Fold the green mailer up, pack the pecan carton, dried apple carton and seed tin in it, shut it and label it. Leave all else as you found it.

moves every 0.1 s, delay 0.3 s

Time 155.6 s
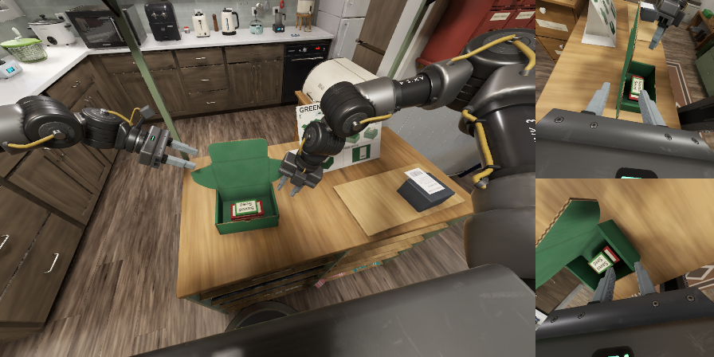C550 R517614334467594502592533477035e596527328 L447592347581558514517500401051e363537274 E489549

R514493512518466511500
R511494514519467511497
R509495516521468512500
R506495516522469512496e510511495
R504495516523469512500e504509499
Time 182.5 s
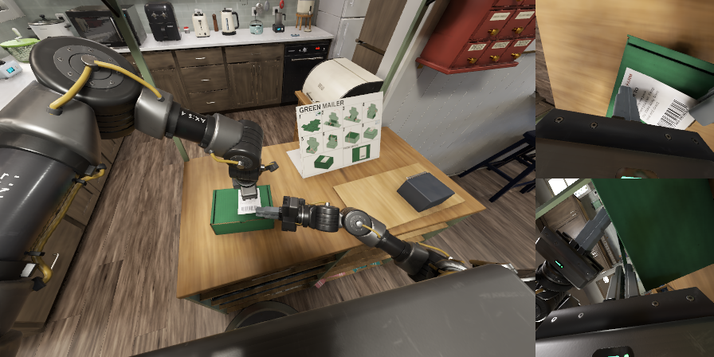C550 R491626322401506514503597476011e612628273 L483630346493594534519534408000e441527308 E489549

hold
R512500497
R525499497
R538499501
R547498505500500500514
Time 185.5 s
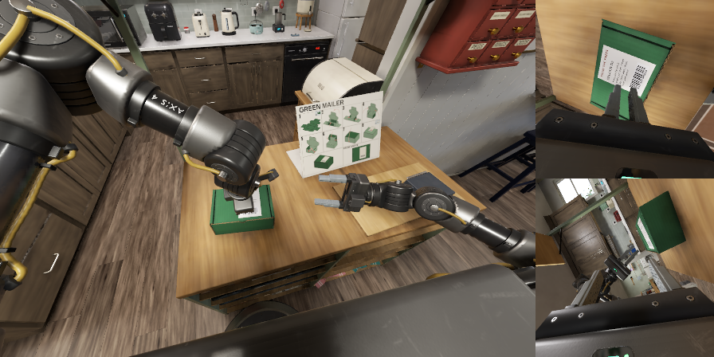C550 R538608330401506514502597475080e646594265 L482618327493594534519534408015e440515303 E489549

L452486499500499501527
L452486499e448496483
L456487499e453498482
L472492499500500500500e468502489
L491498499
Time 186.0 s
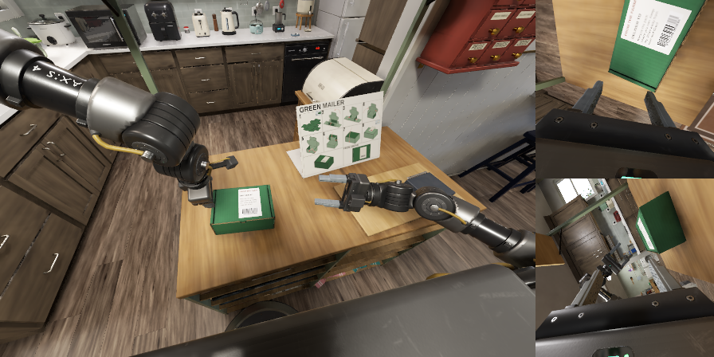C550 R538608330401506514503597475080e647594265 L455608328493594534519535408080e414507296 E489549

L501500499
hold
hold
hold
hold
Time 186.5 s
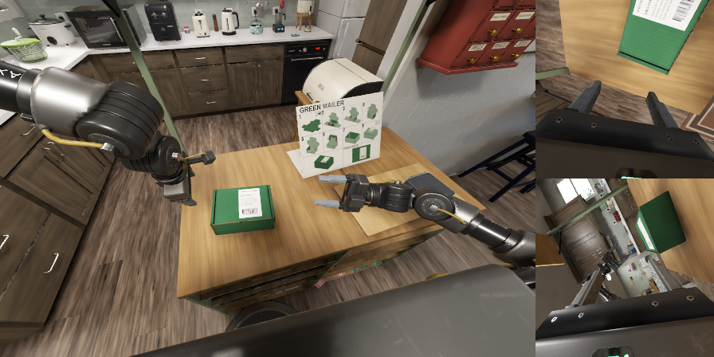C550 R538608330401506514503597475080e646594265 L445605328493594534519534408080e401505290 E489549

R500501497
R501501497
hold
hold
hold
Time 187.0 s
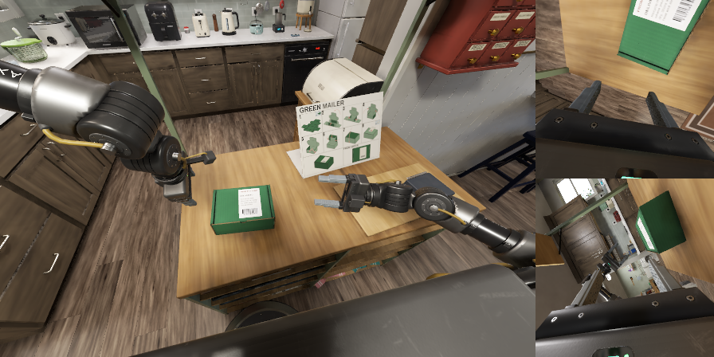C550 R538608330401506514503597475080e647594265 L445605328493594534519535408080e402505290 E489549

hold
hold
hold
hold
hold
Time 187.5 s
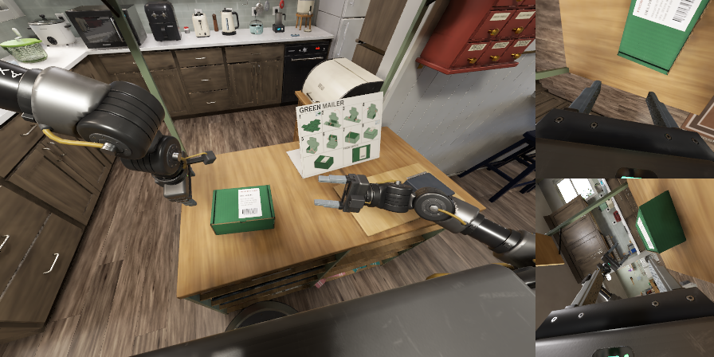C550 R538608330401506514503597475080e647594265 L445605328493594534519535408080e402505291 E489549

hold
hold
hold
hold
hold
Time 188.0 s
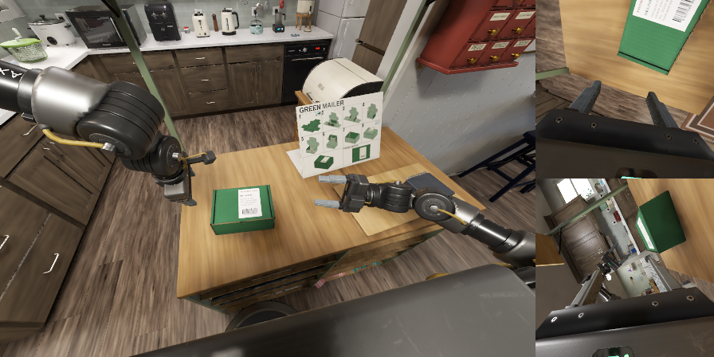C550 R538608330401506514503597475080e647594265 L445605328493594534519535408080e402505291 E489549

done
